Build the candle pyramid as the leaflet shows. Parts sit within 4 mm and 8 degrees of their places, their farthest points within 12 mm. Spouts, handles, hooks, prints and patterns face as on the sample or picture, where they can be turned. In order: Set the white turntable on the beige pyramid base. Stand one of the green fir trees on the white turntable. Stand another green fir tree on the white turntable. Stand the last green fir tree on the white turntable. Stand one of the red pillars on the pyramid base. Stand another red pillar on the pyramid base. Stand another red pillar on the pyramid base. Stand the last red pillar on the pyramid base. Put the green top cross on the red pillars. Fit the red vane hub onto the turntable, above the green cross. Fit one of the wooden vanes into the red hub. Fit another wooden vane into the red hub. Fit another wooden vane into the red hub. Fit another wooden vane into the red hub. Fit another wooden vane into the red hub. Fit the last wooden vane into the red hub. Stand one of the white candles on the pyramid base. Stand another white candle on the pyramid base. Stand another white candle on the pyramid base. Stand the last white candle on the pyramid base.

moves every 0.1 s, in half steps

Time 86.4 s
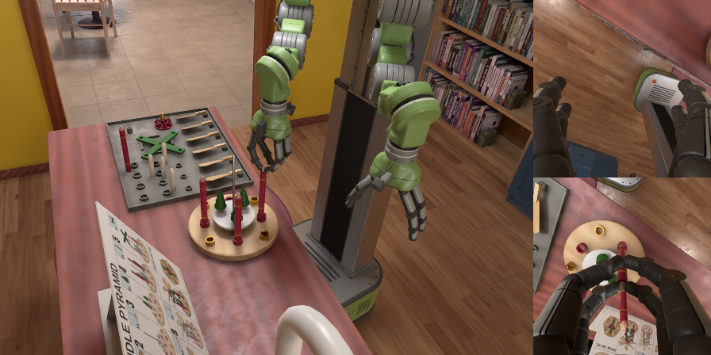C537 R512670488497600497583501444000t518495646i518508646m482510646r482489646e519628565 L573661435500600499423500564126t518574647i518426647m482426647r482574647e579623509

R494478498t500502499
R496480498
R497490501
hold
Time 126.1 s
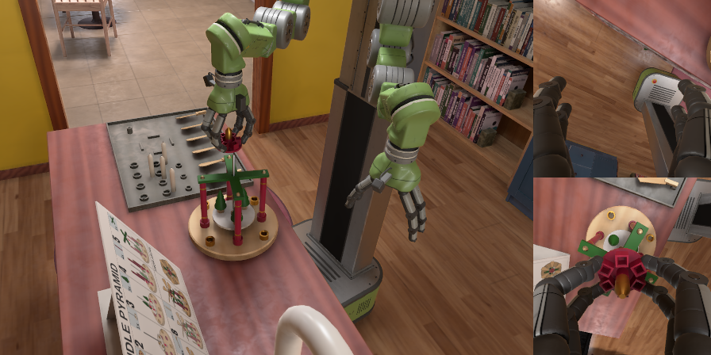C537 R488653485499600501574500567041t519472646i518529646m482529646r482471646e507610557 L573662435500600499423500564126t518574647i518426647m482426647r482574647e579624509

R513504469498490499500
R508506481498494499500
hold
hold
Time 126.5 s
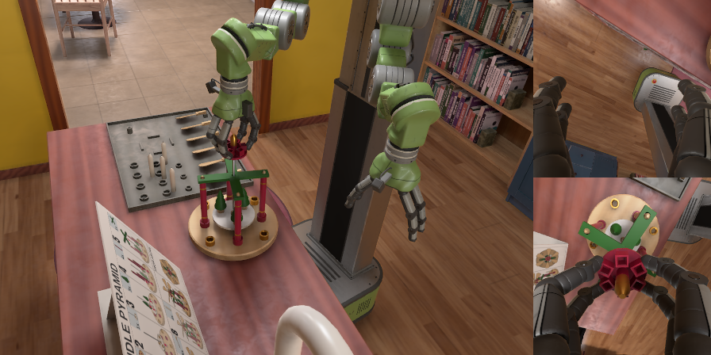C537 R491653481499600500570500571041t519472646i518529646m482529646r482471646e508609554 L573661435500600499423500564126t518574647i518426647m482426647r482574647e579624509

hold
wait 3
R496502500
hold
hold
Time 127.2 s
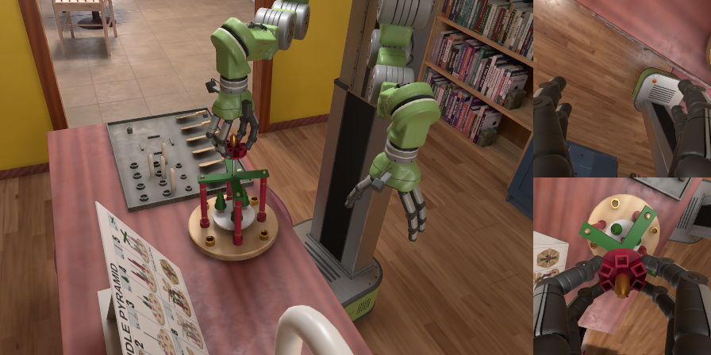C537 R491653481499600500570500571041t519472646i518529646m482529646r482471646e508609554 L573661435500600499423500564126t518574647i518426647m482426647r482574647e579624509

hold
R497502503500496500500
R498504506501494498500
R498510504
R497518503
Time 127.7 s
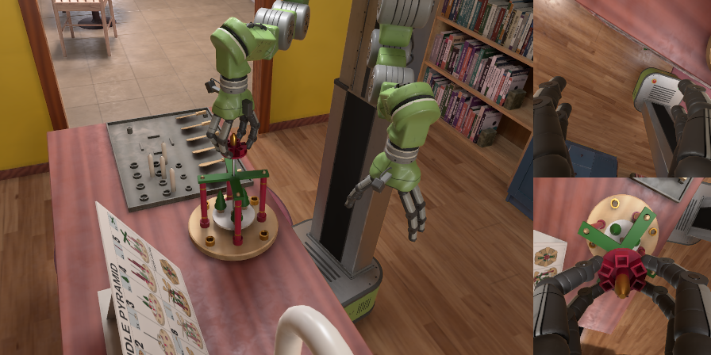C537 R491653481500600500569500573041t519472646i518529646m482529646r482471646e508610554 L573661435500600499423500564126t518574647i518426647m482426647r482574647e579624509

R496522500
R496522500
R497524501
R497528501
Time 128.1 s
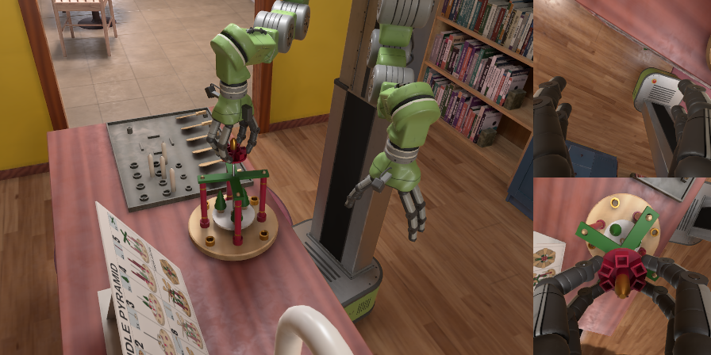C537 R491656481500600500569500573041t519472646i518529646m482529646r482471646e508612554 L573661435500600499423500564126t518574647i518426647m482426647r482574647e579624509

R497536503
R495538502
R495538502503500499500t499527490i501460482m501460482r501539482
R497532503i501460482m501460482r501539482
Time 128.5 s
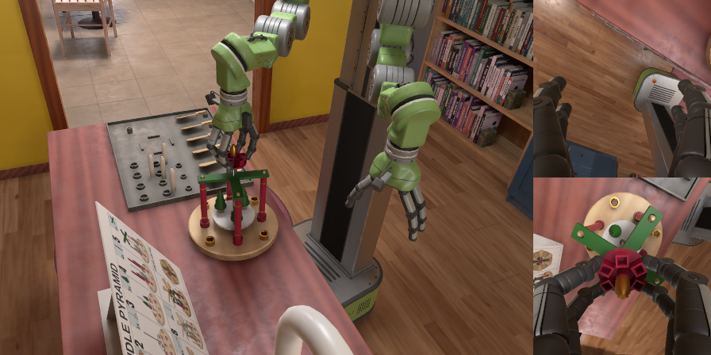C537 R491661481500600500569500573041t519472646i518529646m482529646r482472646e508614555 L573661435500600499423500564126t518574647i518426647m482426647r482574647e579624509

hold
R496530505504500500500
hold
hold
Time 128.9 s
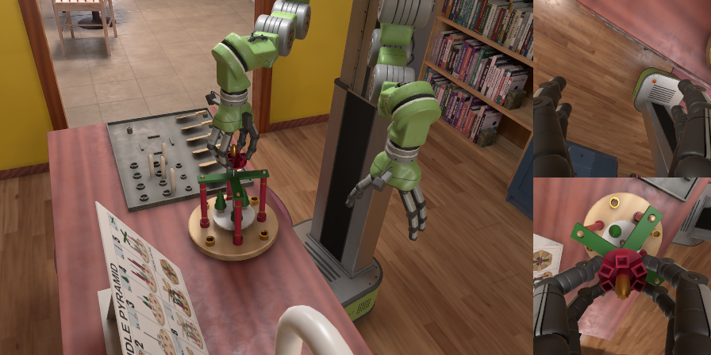C537 R491661481499600500568500573041t519472646i518529646m482529646r482472646e508614554 L573661436500600499423500564126t518574647i518426647m482426647r482574647e579624509

hold
R497526503503500499500
R498522504500498500500
R498522504500486500500
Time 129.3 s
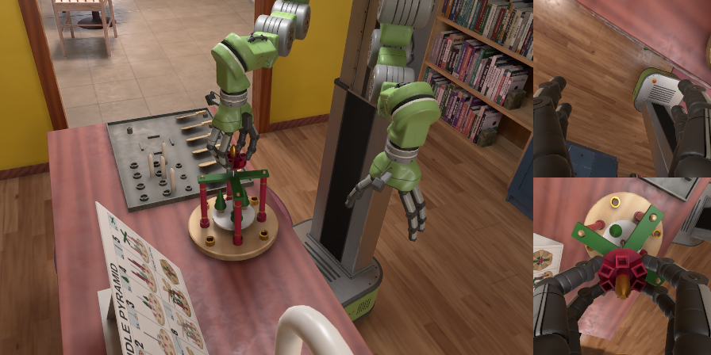C537 R491661481499600500568501573041t519472646i518529646m482529646r482472646e508615554 L573661435500600499423500564126t518574647i518426647m482426647r482574647e579624509

R497522503502474501500
R497522503503458499500
R497522503503446499500
R497522503503450499500
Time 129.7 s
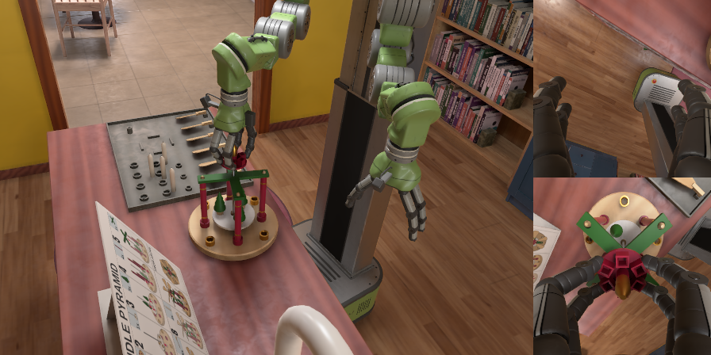C537 R491661481499600499546501589041t519472646i518529646m482529646r482472646e508616554 L573661435500600499423500564126t518574647i518426647m482426647r482574647e579624509

R497522503503462499500
R496522505503478499500
hold
hold
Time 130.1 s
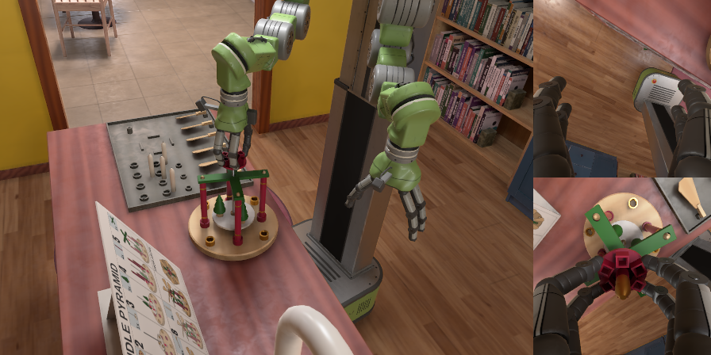C537 R491661481499600499530501595041t519472646i518529646m482529646r482472646e508617554 L573661435500600499423500564126t518574647i518426647m482426647r482574647e579624509

hold
hold
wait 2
R497512501t500522492i500467487m500467487r500532487
R496506500500500500500t500509498i500487497m500487497r500513497
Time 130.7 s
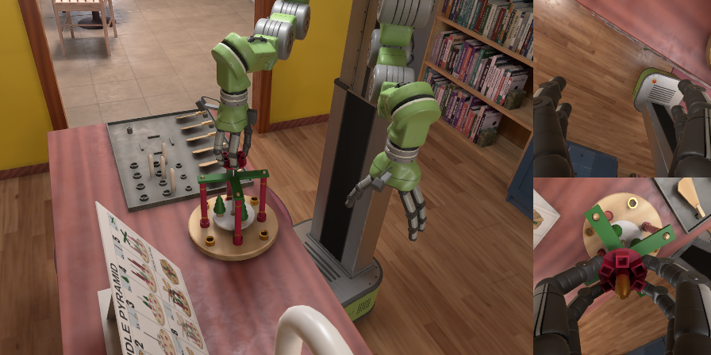C537 R491661481499600500530500595041t519472646i518529646m482529646r482472646e508617554 L573661435500600499423500564126t518574647i518426647m482426647r482574647e579624509

R494504500t500499500i500501500m500501500r500499500
R496504500i500501500
Rt500498500i500501500m500501500r500498500
R497500501t500498500i500501500m500501500r500498500
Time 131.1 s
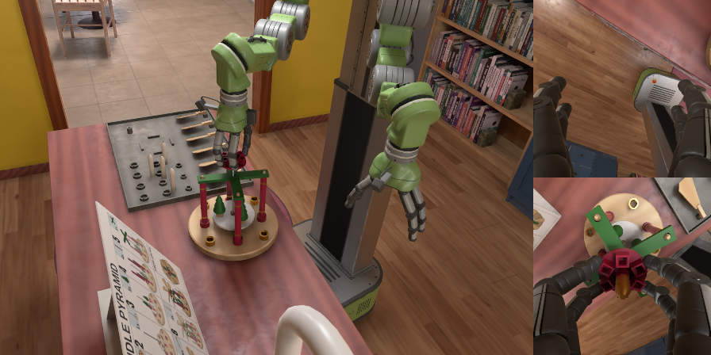C537 R491661481499600500530501595046t519470646i518532647m482532646r482469646e508617554 L573661435500600499423500564126t518574647i518426647m482426647r482574647e579624509

R497484501500502500500t499495500i500504500m500504500r500495500
R496466500501506498500t499494500i500506500m500506500r500494500
R493454506501520498500i500504500m500504500
R486460518501538498500r500498500
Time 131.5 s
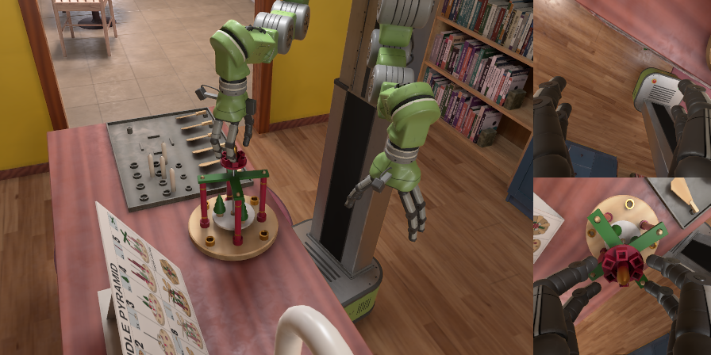C537 R490653482500600500539501592057t518464646i518536647m482536646r482464646e508612554 L573661435500600499423500564126t518574647i518426647m482426647r482574647e579624509

R474484543501558498500
R461510568502572496500
R453528584502582494500
R450536590502586494500t500500501
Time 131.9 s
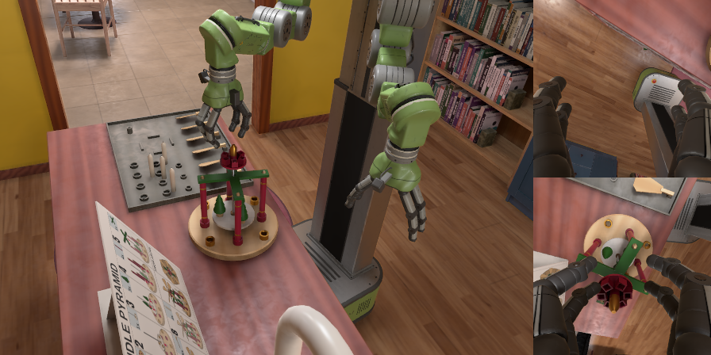C537 R483654496502600499580499560057t518463646i518537647m482536646r482464646e507612565 L573661435500600499423500564126t518574647i518426647m482426647r482574647e579623509

R455544590502586494500
R464552584504586495500e515526564
R483568573504586495500e522544558 Le507502492
R502582564504586495500e529560555
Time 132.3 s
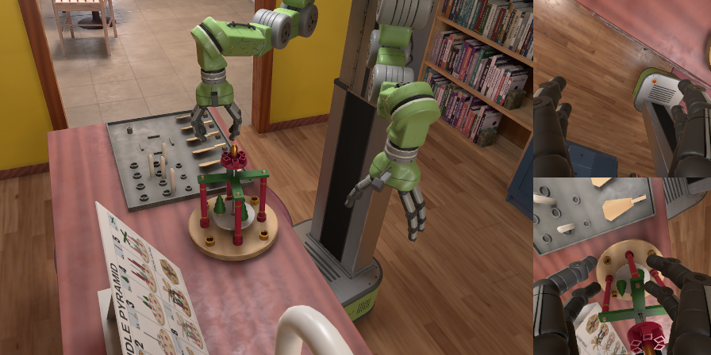C537 R479666513505600498600496502057t518463647i518537647m482536646r482464646e507619579 L573661435500600499423500564126t518574647i518426647m482426647r482574647e579624509

R512590561506586496500e533558557 Le507504492
R514592562507588494500e535554557 Le507502492
R513590559507586494500e535542557
R513590559504582495500e535534557
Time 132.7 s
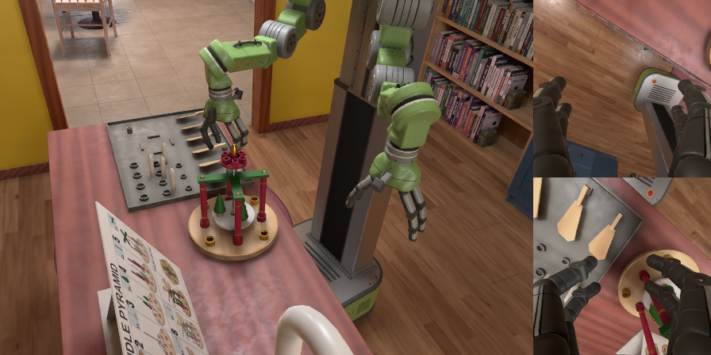C537 R483684525507600498582493444057t518464647i518537647m482536646r482464646e513631591 L573661435500600499423500564126t518574647i518426647m482426647r482574647e579624509

R511580552504574495500e533524552
R509570547504566495500e529518546
R506558537503554497500e524512536
R505548530503542497500e520512530
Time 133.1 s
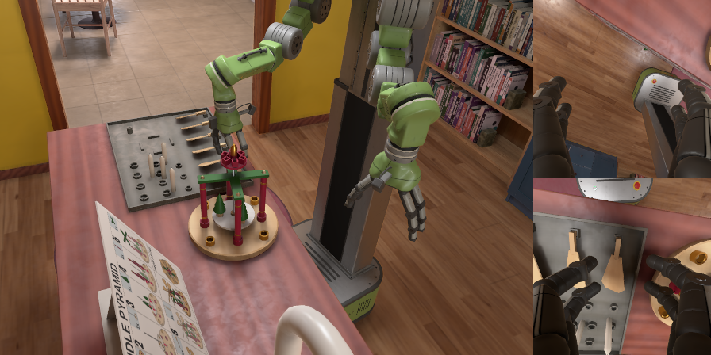C537 R486697534509600497550493414057t518464647i518537647m482536646r482464646e518635601 L573661435500600499423500564126t518574647i518426647m482426647r482574647e579624509

R502534520503530497500
R500526515503520499500
R499516508500510500500
R497508503500504500500
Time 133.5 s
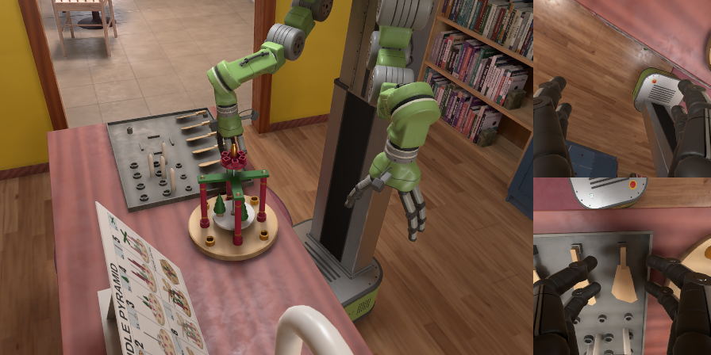C537 R487701537509600497538494408057t518464647i518537647m482536646r482464646e519637604 L573661435500600499423500564126t518574647i518426647m482426647r482574647e579624509

R496502498
hold
R496506498t500503500i500497500m500497500r500503500
R499522497499498497500t500509500i500492500m500492500r500508500
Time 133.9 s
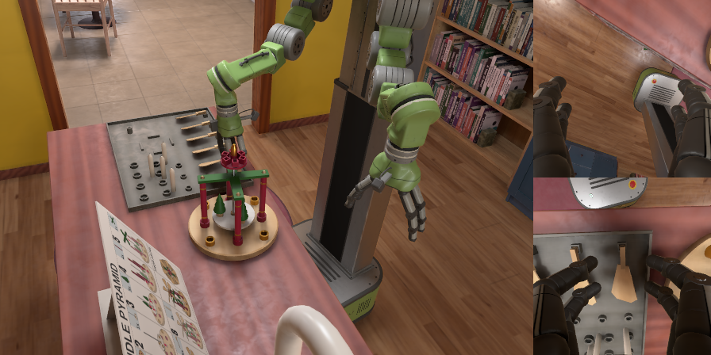C537 R487701537509600497538494408054t518465647i518535647m482535646r482465646e519637604 L573661435500600499423500564126t518574647i518426647m482426647r482574647e579624509

R502540496497498497500t500503500i500495500m500496500r500504500
R501550498t500513497i500482496m500482496r500518496
R501550498t500504500i500497500m500497500r500503500
R501542498t500502500i500498500m500498500r500501500
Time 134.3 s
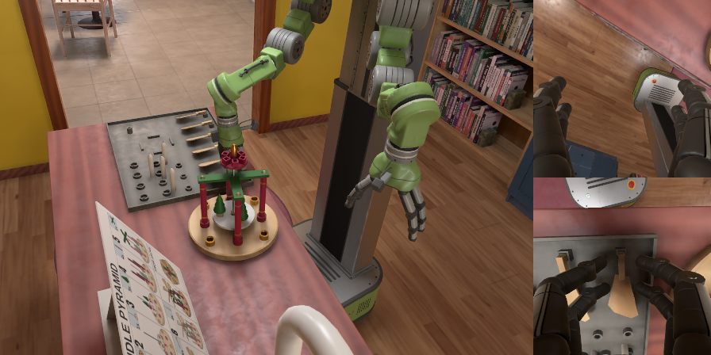C537 R488710536510599496539492408033t518475646i518524645m482524645r482476645e519640603 L573661435500600499423500564126t518574647i518426647m482426647r482574647e579624509

R501530498t500510498i500487497m500487497r500512497
R498518499t500500501i500501501m500501501r500500501
Rt500498500i500503501
Rt500494501
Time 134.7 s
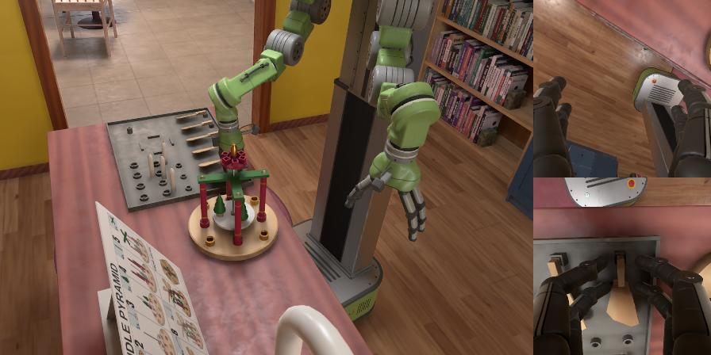C537 R488713536510599496539492408033t518475646i518524646m482524646r482476646e519642603 L573661435500600499423500564126t518574647i518426647m482426647r482574647e579624509

Rm500503501
Rt500508500i500492500m500501500
Rt500512501i500493502r500499500
Rt500513501i500493502
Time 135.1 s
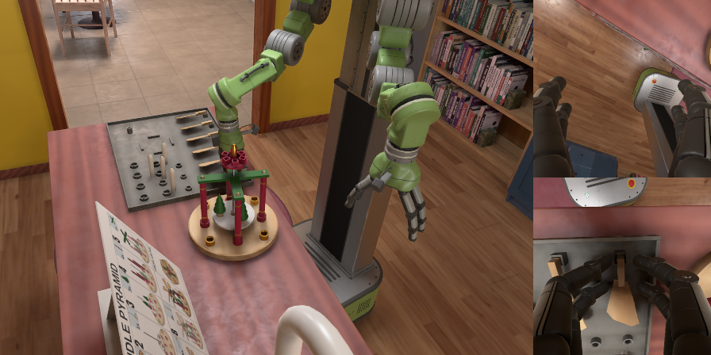C537 R488713536510599496539492408021t518483647i518520647m482526647r482474647e519642603 L573661435500600499423500564126t518574647i518426647m482426647r482574647e579624509

Rt500511500i500492501
Ri500490499
Rt500504499i500491498
Rt500506498
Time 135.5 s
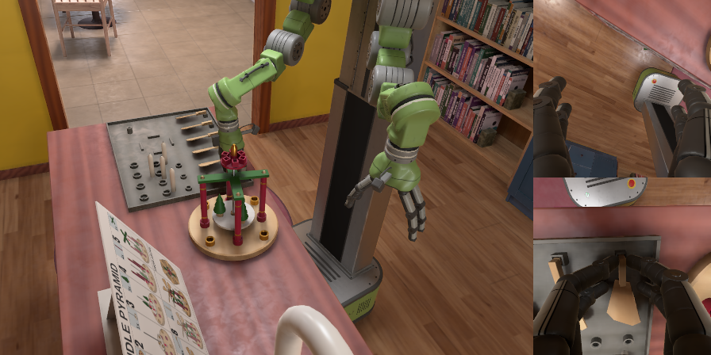C537 R488713536510599496539492408005t518490647i518511647m482526647r482474647e519642603 L573661435500600499423500564126t518574647i518426647m482426647r482574647e579624509

Rt500507498i500495499
Rt500509497i500492498
Rt501510497i500489497
Rt501510496i500487496
Rt500510495i500486494
Rt500511494i500485494
R498502499
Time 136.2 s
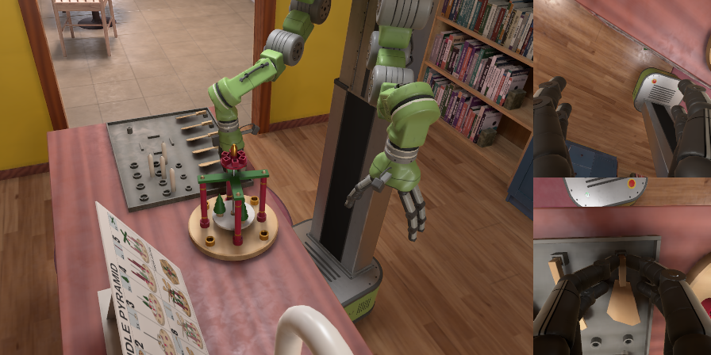C537 R488713536510599496539493408003t519491647i518510648m482526647r482474647e519642603 L573661435500600499423500564126t518574647i518426647m482426647r482574647e579624509

R496484498500498500500
R497462497500492500500
R503440493500476500500
R513428488499458502500
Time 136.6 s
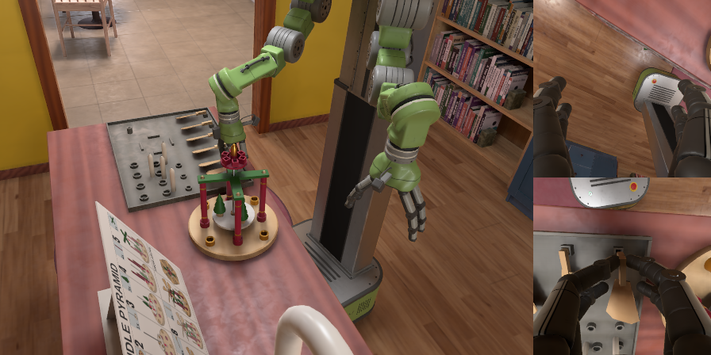C537 R489703535510599497549492413003t519492647i518511648m482526647r482474647e519639603 L573661435500600499423500564126t518574647i518426647m482426647r482574647e579624509

R529414477497438503500
R543406470497424503500e507478483 Le507500492
R548402466499418502500e505478472
R546404461499416502500e502474458
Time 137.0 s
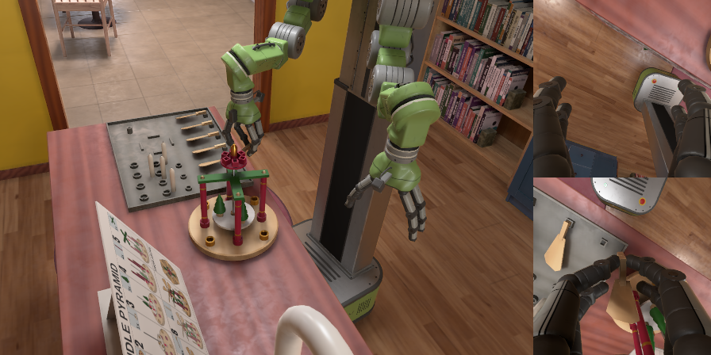C537 R498683529508600500586493450003t519492647i518511648m482526647r482474647e520635600 L573661435500600499423500564126t518574647i518426647m482426647r482574647e579624509

R538410444499414502500e499464439
R529416428497412501500e497456421
R523420417498414499500
R520424413500416500500
